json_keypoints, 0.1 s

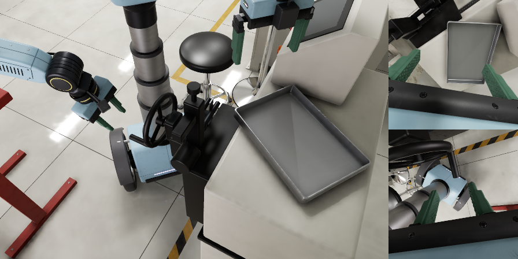R 339 -154 311, -2 32 -95, 66 -70 -25, 52. L 505 182 592, 0 0 -100, 0 100 0, 110. Camera 908 -78 964, -57 16 -81, 29 96 -2
{"right": {"points": [342.0, -192.4, 424.7, 315.6, -128.7, 320.2, 363.2, -179.2, 302.0]}, "left": {"points": [505.4, 181.5, 711.9, 505.3, 246.5, 591.9, 505.4, 116.5, 591.9]}}

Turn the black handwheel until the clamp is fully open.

{"right": {"points": [339.8, -192.6, 418.5, 312.9, -128.7, 314.2, 361.6, -178.1, 296.0]}, "left": {"points": [505.4, 181.7, 712.2, 505.3, 246.6, 592.2, 505.5, 116.6, 592.2]}}
